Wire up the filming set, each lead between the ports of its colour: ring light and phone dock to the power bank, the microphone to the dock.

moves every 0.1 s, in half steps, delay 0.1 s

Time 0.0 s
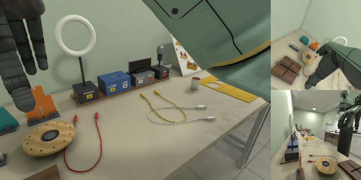C527 R462522302500600500443500582115t519487648i527625649m505626650r484626645e553515283

hold
R500506500
R500520500e500518500
R500536500e500536500
R500546500e502546500
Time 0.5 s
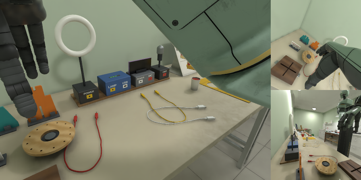C527 R462526302500600500443500582115t519487648i527625649m505626650r484626645e553516283

R500546500e502544500
R502542500e500542500
R502528500e496536499
R500512500
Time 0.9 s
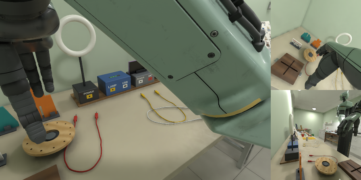C527 R462535302500600500443500582115t519487648i527625649m505626650r484626645e553526283

hold
hold
hold
hold
hold
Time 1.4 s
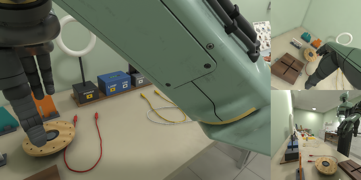C527 R462536302500600500443500582115t519487648i527625649m505626650r484626645e553528283

Ri499500500m500492500r500498500
Ri496500500m500469494r500477500
Ri494500499m501441472r501439484
Ri494500499m502440447r502428448
Rm502465454r502454439
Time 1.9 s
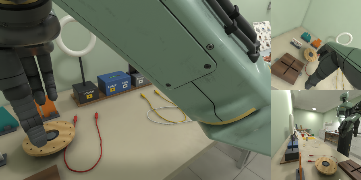C527 R462536302500600500443500582093t519487648i522624649m506575631r484577637e553528283

Rm501489475r502487456
Rm501497492r501499487
Rm501499494r501500495
hold
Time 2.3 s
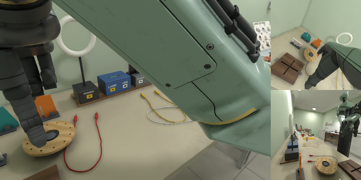C527 R462536302500600500443500582083t519487647i520625648m508552594r487548583e553528283

hold
hold
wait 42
R508508524504492499500t500501501i500492502
R516520549509482497500t500505501i500489502
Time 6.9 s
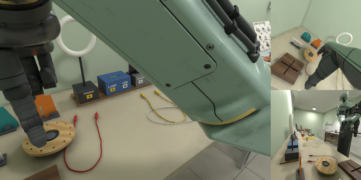C527 R462536302500600500442500582083t519487647i520625648m508552590r487548580e553528283

R528532575513474494500t500508501i500487501
R535538595515466492500t500510501i500489500
R540542604517462493500t500510501i500490500
R542542604519462493500t500507499i500490497
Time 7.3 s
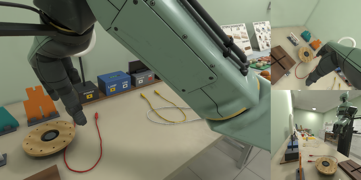C527 R467542317503599510428496569067t520495650i520609650m508552590r487548580e560535291

R542542602519464495500t500506499i500490491
R542542602519464495500t500507500i501490486
R544544604521464495500t500508499i502491484
R546544605521464495500t500509494i502491490
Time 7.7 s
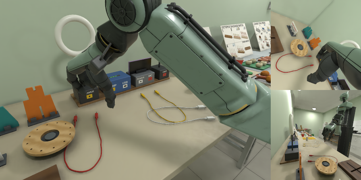C527 R477553344503596527410491542047t520506649i521593638m508552590r487548580e573544301

R548544603521464495500t500510488i501491496
R549544601523464496500t502510483i501494499
R549544601523464496500t502510486i501495500
R548546603523464496500t502510492i501495500
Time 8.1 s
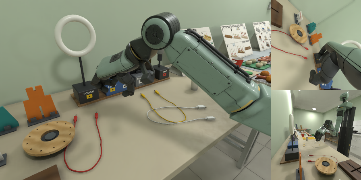C527 R486561365498591541402490517030t521519637i523583631m508552590r487548580e586549307

R550546603525466498500t500510497
R551546599525468498500t500508499i500498500
R552544595525468498500t500503500
R548544591522470500500t501501500
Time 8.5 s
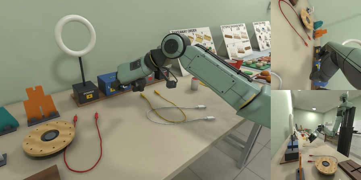C527 R497572391486582556401492486015t522532629i523579631m508552590r487548580e595552313

R547542587522472500500t500502500
R546540582522474500500t500500499i500498499m500500499
R540538569520478499500t500501500i500500499m499500500
R532532556516484499500t500501500i500501500
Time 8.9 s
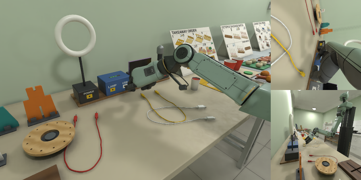C527 R505580408474573563406496467013t522533629i523578630m508552590r487548580e601551320

R522522540512488500500i500501501
R514514525508492499500
R508508511m501500500
hold
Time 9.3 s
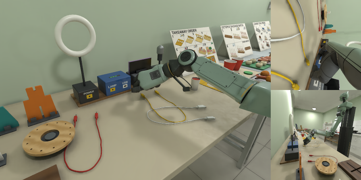C527 R510585417468567567410500457013t522534629i523579631m507552590r487548580e602550324

R500498500500500500500
hold
R500500500
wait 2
R502512500t500501500i500499500
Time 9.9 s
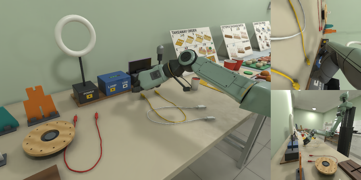C527 R511585418468567567410500457013t522534629i523579631m508552590r487548580e602550324

R502522500500502500500i500498500
R502526502t500502499i500498499
R502524500t500504498i500496498m500500497r500500497
R502518500t499500500i500499500m499500500r499500500
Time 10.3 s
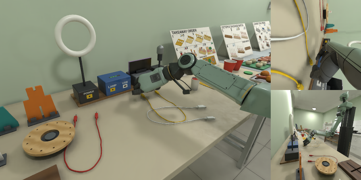C527 R511589418469567567409500458011t522535629i523577631m508552590r487548580e602550324

R500516500t500501500i500498500m499500500r499500500
R500512500t500499501i500501501m500500502r500500502
R500508500
hold
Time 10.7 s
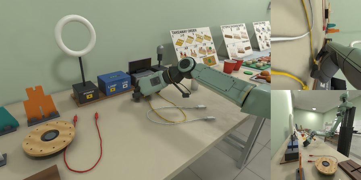C527 R511592418468567567409500458008t522537628i524575630m508552589r486548579e603550324

R500502500
hold
Ri500501500
Rt500502500i500499500
Rt500505500i500496500
hold
Ri500495500
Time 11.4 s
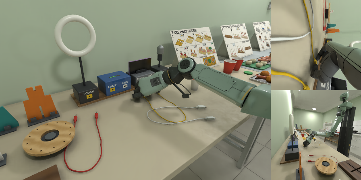C527 R511593418468567567409500458008t522537629i524576630m508552590r487548580e603550324

Ri501495500
Rt500502500i501495500
Rt500503500i501495500
Rt500501499i500499499m500500499r500500499
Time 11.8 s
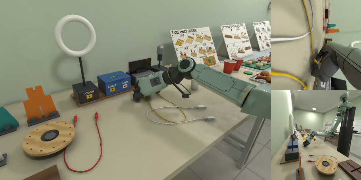C527 R511593418468567567409500458001t522541629i524570631m508552590r487548580e602550324

Rt501505497i501495497m500500497r500500497
Rt501509495i501492495m500499496r500500496
Rt501509495i501491495m500500496r500500496
Rt501510496i502490496m500500496r500500496
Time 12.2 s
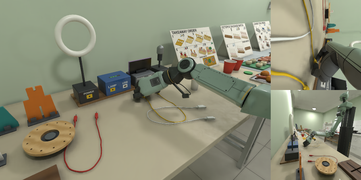C527 R511593418468567567409500458000t522542628i525569630m508552588r487548578e602550324

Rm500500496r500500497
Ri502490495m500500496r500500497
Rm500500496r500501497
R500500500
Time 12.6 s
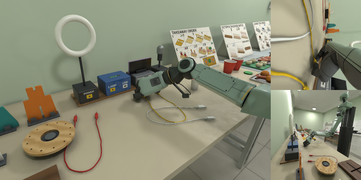C527 R511593418468567567409500458000t522543628i525569630m508552582r487548573e602550324

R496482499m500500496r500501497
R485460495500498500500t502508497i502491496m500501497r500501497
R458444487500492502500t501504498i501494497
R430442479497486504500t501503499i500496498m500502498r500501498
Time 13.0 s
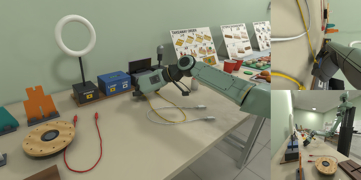C527 R510590418468567567409500458000t522543628i525569630m508552578r487550570e602550324

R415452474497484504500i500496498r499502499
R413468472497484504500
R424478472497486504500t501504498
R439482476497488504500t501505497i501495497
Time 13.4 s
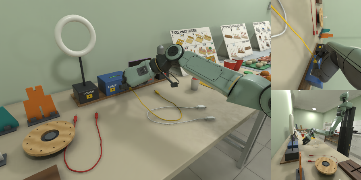C527 R492579412459567562415497448000t522542628i524569630m508554575r486552567e593545329

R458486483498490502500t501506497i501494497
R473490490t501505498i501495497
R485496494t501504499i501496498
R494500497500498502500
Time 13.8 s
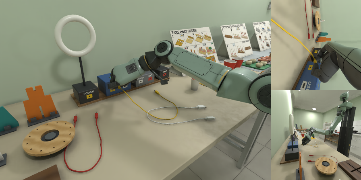C527 R482576408455567558419495442000t522542628i524568630m508555575r486552567e588542331

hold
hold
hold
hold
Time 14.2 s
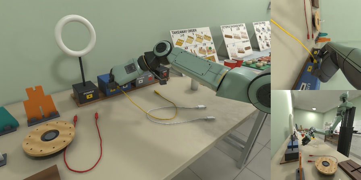C527 R481575407454567558419495441000t522542628i525568630m508555575r486552567e588542331

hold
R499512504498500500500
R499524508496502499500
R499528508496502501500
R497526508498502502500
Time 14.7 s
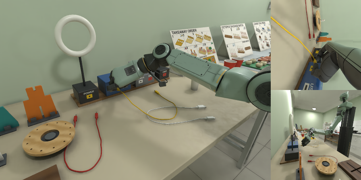C527 R481579408454568557419494442000t522542628i525568630m508555575r486552567e587541332

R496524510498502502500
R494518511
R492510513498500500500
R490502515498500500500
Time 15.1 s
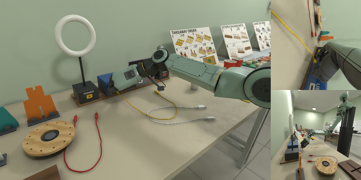C527 R480584410454569556418492443000t522542628i525568630m508555575r486552567e586539334

R492500515
R494502513
R494500509
R495500507
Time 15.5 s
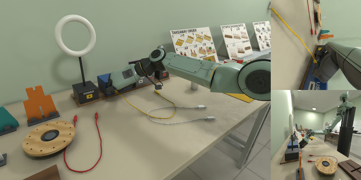C527 R478584413454569556418492443001t523542628i525569630m508555575r486552567e583536337

Rt501505498i501495498
Rt501506497i501494497
Rt501507497i501493496
Rt501508497i501492496
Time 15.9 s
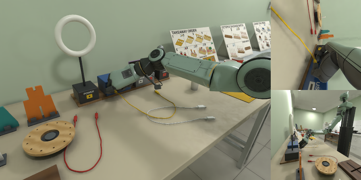C527 R477584414454569556418492443000t523542628i525569630m508555575r486552567e583535338

Rt501511495i502489494m500499501
R497498508t502515493i503486492
R494498511i503485492
R492500513t501515493
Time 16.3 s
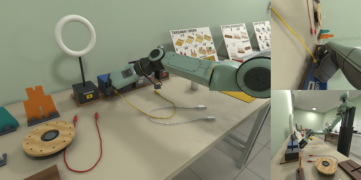C527 R477584414454569556418492443000t524543628i529568630m508554576r486552567e583535338

R492502513i497485491
R490500513
hold
R495498507
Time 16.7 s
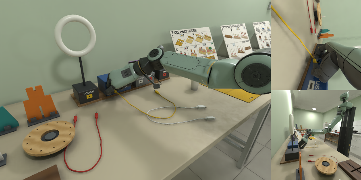C527 R476584415454570555418492443000t523543628i529568630m508554576r486552567e581533340

R500498502t503516492
R502500498
R503500496
R503500496t503514493i498486492m500501499
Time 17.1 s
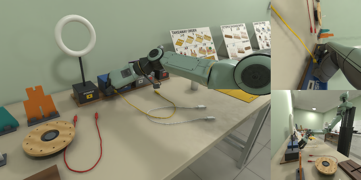C527 R476584415454569556418492443000t522543628i529568630m508554576r486552567e582534340

Rt503510496i497490495r500500499
Rt504510495i496490494
Rt504512494i496488493
Rt504510495i500490494
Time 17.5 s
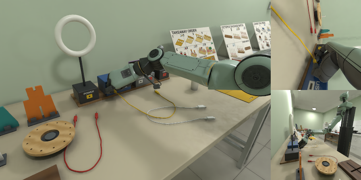C527 R476584415454569556418492443000t522543629i526568631m508555575r486552566e582534339

Rt504509495i501492495
Ri501492496r500500501
R499498504t503511495i502490495
R497498508t503512494i502489494
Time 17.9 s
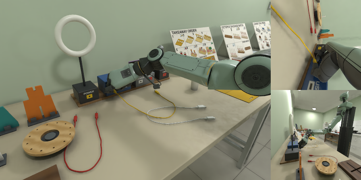C527 R476584415454569556418492443000t524542629i525568631m508555575r486552567e582534339

R496498512t502514493i502487493
R494500513t502515492i502486492
R494500515t502516492i502485492
R494500513
